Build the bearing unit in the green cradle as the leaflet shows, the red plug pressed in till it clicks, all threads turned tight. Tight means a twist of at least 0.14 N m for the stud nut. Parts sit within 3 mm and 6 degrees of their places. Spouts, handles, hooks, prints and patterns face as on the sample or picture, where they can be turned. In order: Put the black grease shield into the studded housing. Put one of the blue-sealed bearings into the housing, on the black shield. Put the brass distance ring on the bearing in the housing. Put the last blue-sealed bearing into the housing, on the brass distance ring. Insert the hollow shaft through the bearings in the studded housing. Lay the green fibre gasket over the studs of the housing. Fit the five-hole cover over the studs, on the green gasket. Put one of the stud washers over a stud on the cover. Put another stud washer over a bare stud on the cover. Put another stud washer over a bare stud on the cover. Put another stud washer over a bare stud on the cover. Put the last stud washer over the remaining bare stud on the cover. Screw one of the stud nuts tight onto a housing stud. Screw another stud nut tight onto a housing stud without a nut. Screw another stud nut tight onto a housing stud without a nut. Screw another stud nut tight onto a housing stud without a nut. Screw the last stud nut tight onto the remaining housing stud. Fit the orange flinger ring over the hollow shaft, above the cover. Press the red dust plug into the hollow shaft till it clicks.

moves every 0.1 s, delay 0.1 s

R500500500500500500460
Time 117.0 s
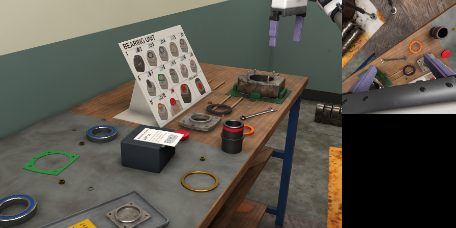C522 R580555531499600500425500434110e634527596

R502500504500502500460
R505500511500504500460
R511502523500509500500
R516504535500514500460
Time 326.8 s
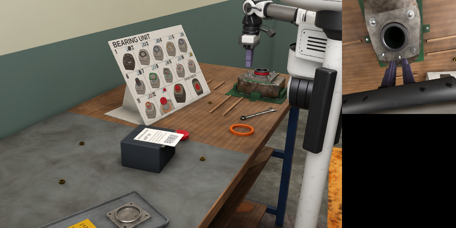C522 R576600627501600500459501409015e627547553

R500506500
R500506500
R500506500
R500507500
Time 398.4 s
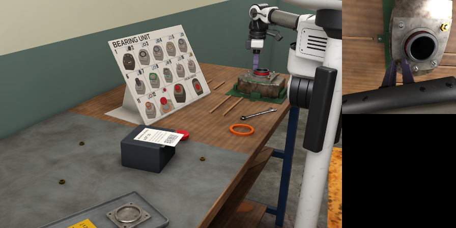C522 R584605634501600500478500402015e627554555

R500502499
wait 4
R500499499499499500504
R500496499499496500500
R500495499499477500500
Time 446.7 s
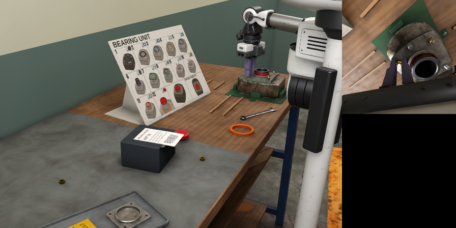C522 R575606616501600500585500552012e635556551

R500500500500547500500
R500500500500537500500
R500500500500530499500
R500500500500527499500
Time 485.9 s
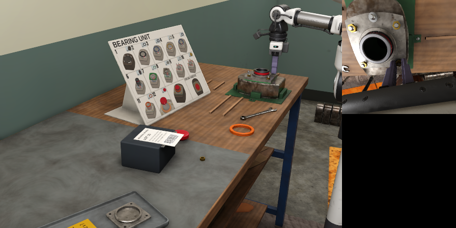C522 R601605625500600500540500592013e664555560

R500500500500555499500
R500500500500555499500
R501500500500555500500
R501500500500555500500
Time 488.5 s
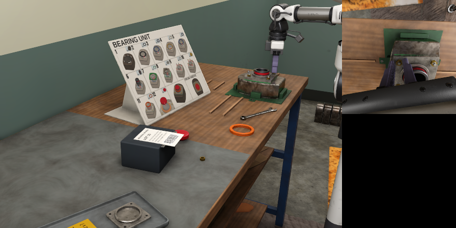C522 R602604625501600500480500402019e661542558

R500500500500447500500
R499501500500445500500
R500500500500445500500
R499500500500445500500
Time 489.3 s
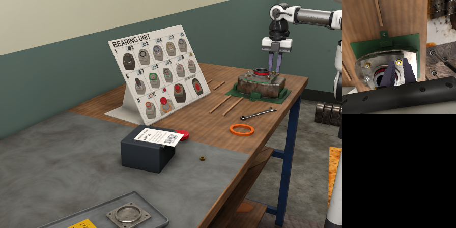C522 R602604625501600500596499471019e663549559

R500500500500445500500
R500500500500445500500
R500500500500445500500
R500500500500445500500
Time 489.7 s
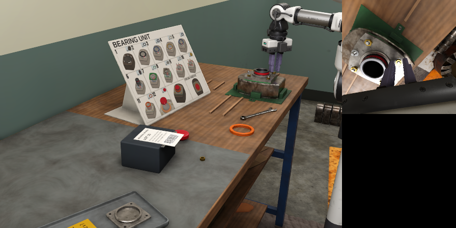C522 R602604625501600500589499545019e663552560

R500500500500445500500
R500500500500445500500
R500500500500445500500
R500500500500445500500
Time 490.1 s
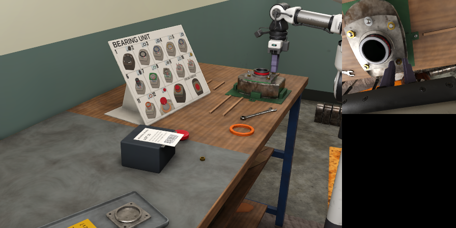C522 R602604625501600500534500594019e664555560

R500500500500445500500
R500500500500445500500
R500500500500445500500
R500501500500448500500
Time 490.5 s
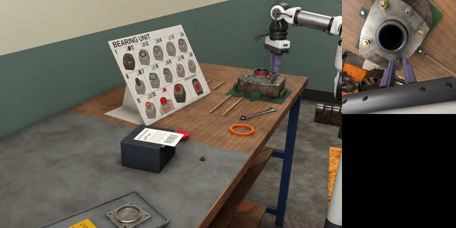C522 R602604625500600500460500592019e664557561

R500503500500466500500
R500505500500486500500
R500504500
hold
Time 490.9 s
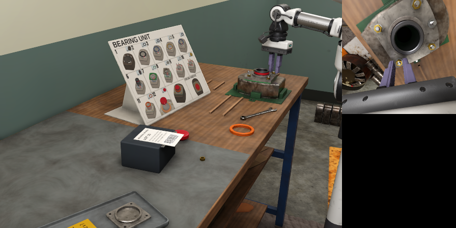C522 R602605625500600500427500569019e664559561

hold
R500500500500500500492
hold
hold
hold
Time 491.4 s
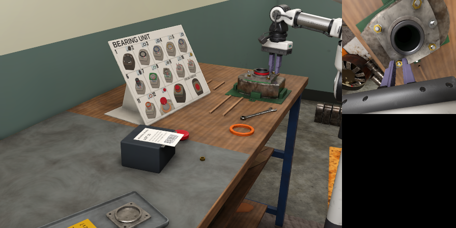C522 R602605625500600500427500569013e664559561

hold
hold
R500500500500521500500
R500500500500542500500
R500500500500554500500
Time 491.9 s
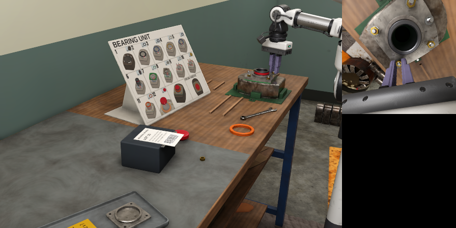C522 R602605625500600500440500580013e664559561

R500500500500555500500
R500500500500556500500
R500500500500555500500e499497500
R500500500500555500500
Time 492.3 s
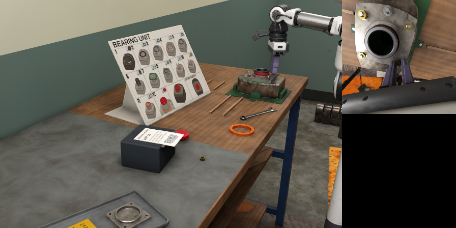C522 R602605625501600500512500599013e664556560

R500500500500555500500
R500500500500555500500
R500500500500555500500
R500500500500555500500
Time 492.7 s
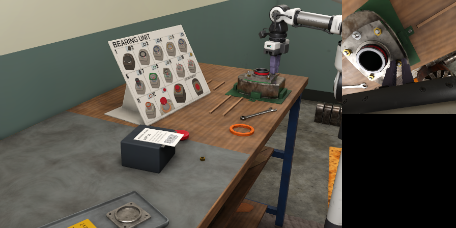C522 R602605625501600500577500564013e664555560

R500500500500555500500
R500500500500555500500
R500500500500555500500e500496499
R500500500500555500500
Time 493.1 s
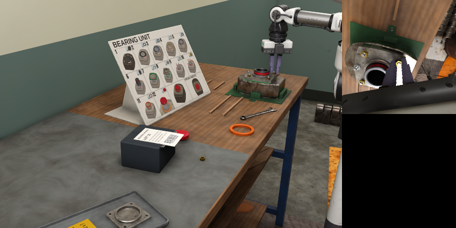C522 R601606625500600500600500493013e663552560

R500500500500555500500
R500500500500555500500
R500500500500555500500
R501500500500555500500
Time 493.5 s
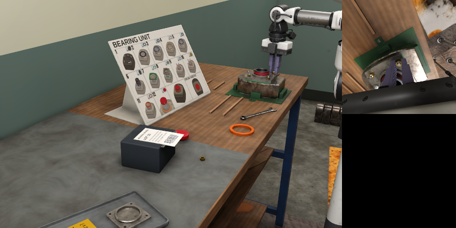C522 R601606625500600500567500426013e663549559

R501500500500555499500
R501500500500556500500
R500500500500552500503
R500500500500534500500
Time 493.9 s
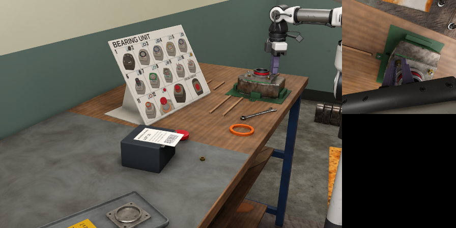C522 R601606625500600500497500400013e662545558

hold
hold
R501500500500500500500
hold
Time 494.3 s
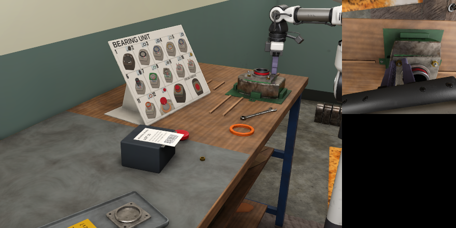C522 R602606625501600500477500403016e662543558

hold
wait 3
R500497500500500500503
R500494500500497500500
R499495500500479500500e500505502
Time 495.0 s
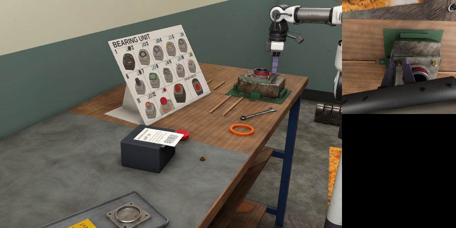C522 R602605625500600500477500403016e662543558

R500498500500459500500e502511503
R500500500500447500500
R501500500500445500500
R499500500500445500500
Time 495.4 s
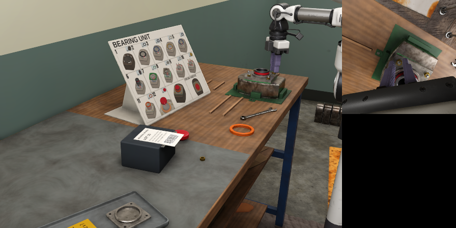C522 R602604625500600500532500405019e662546558

R500500500500445500500
R499500500500445500500
R500500500500445500500
R500500500500445500500
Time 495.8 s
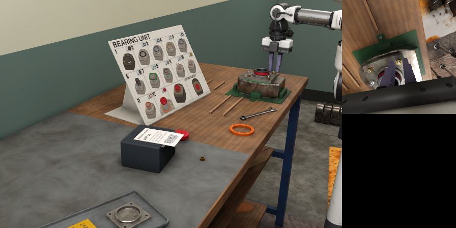C522 R602604625500600500588500453019e663549559

R500500500500445500500
R500500500500445500500
R500500500500445500500
R500500500500445500500
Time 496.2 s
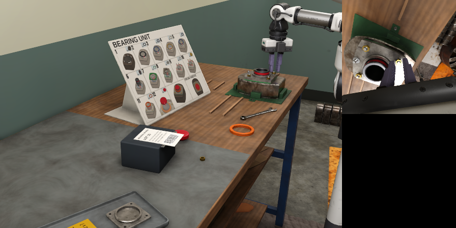C522 R602604625501600500596500527019e663552560

R500501500500445500500
R500500500500445500500
R500500500500445500500
R500500500500445500500
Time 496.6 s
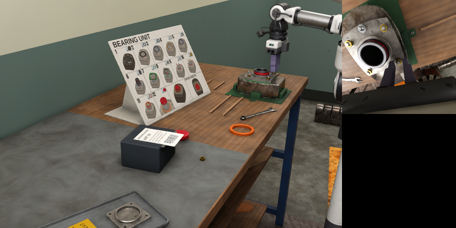C522 R602604625501600500551500586019e663555560

R500500500500445500500
R500500500500445500500
R500500500500445500500
R500500500500445500500
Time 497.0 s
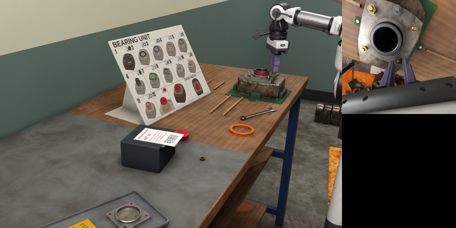C522 R602604625501600500478500597019e663557561

R500501500500448500500
R500503500500466500500
R500505500
R500504500500498500500
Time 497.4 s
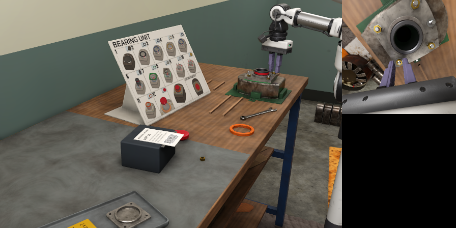C522 R602605625501600500428500569019e664559561

hold
R500501500
R500501500500500500492
hold
hold
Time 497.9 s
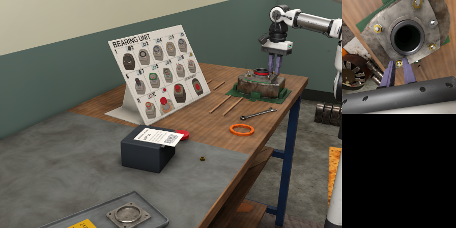C522 R602606625501600500427500569019e664559561

hold
hold
hold
R500499500500521500500
R500500500500543500500
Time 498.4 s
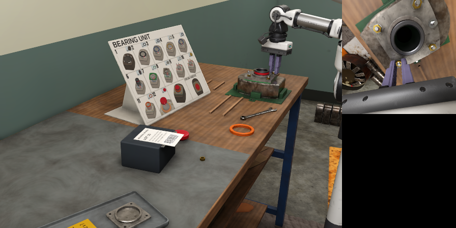C522 R602606625501600500427500569013e664560561

R500500500500555500500
R500500500500555500500
R500500500500555500500
R500500500500555500500
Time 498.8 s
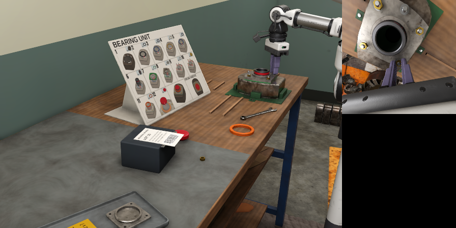C522 R602606625501600500484500599013e664558561

R500500500500555500500e500499500
R500500500500555500500
R500500500500555500500
R500500500500555500500
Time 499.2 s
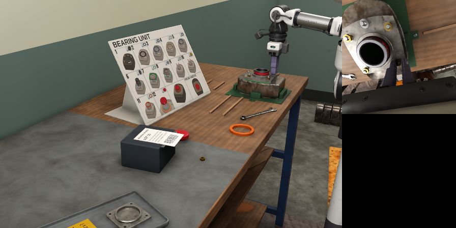C522 R602606625501600500556500583013e664557561

R500500500500555500500
R500500500500555500500
R500500500500555500500
R500500500500555500500
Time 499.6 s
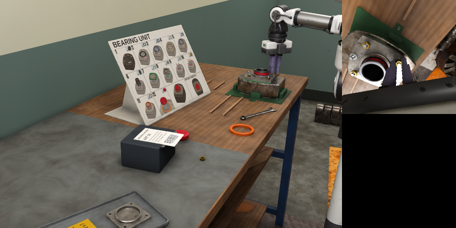C522 R602606625500600500598500521013e664554560

R501500500500555499500
R500500500500555499500
R500500500500555499500
R500500500500555500500
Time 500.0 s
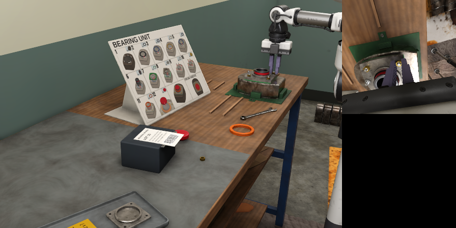C522 R601606625501600500585499448013e663551560

R501500500500555500500e500495498
R501500500500555500500
R501500500500555500500
R501500500500552499503
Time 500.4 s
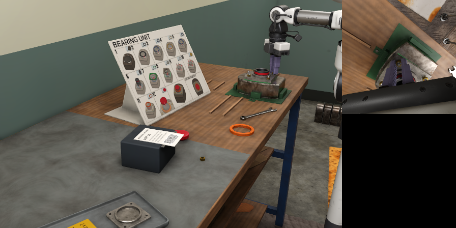C522 R601606625500600500526500403013e663548559

R501500500500534499500
R501500500500515499500
R501500500500503500500
hold
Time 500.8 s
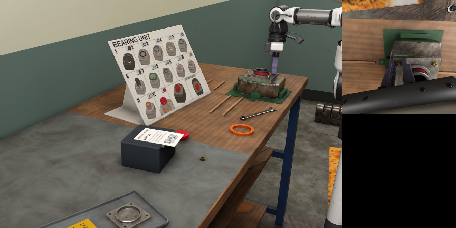C522 R602606625501600500476500403016e662545558

hold
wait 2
R499496500500500500503
R499493500500496500500
R500494500500478500500
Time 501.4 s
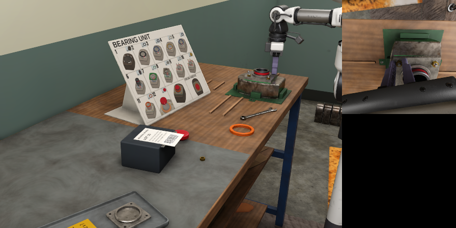C522 R602606625501600500476500403016e662545558

R501498500500458500500
R500500500500446500500
R499500500500443500500
R500500500500443500500
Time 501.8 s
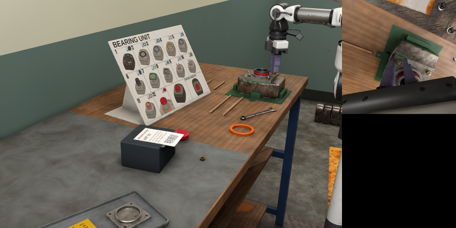C522 R602604625501600500523500403019e662547559

R500500500500443500500
R500500500500443500500
R500500500500443500500
R500500500500443500500
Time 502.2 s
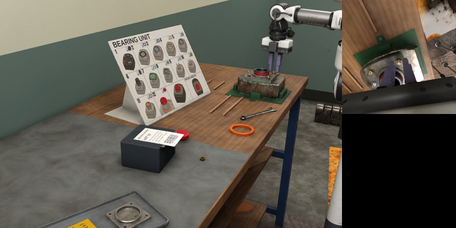C522 R602604625501600500586499448019e663550559

R500500500500443500500
R500500500500443500500
R500500500500444500500
R500501500500444500500
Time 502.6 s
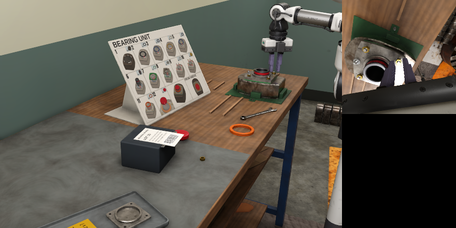C522 R602604625501600500597499524019e663553560

R500500500500443500500
R500500500500443500500
R500500500500447500500
R500504500500465500500
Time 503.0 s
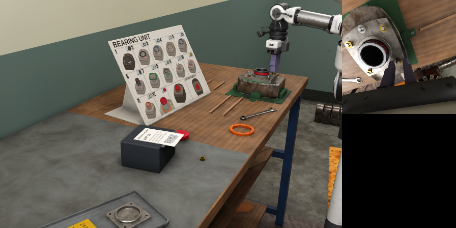C522 R602604625501600500552500586019e664555560

R500506500500485500500
R500506500
hold
hold
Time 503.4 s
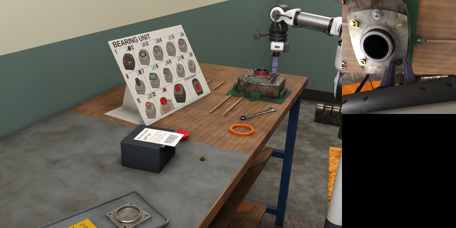C522 R602606625501600500523500597019e664557561

R500500500500500500481
hold
hold
hold
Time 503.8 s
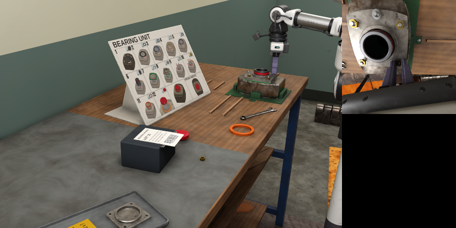C522 R602606625501600500523500597012e664557561

hold
hold
R500500500500521500500
R500500500500542500500
R500500500500554500500e500499500
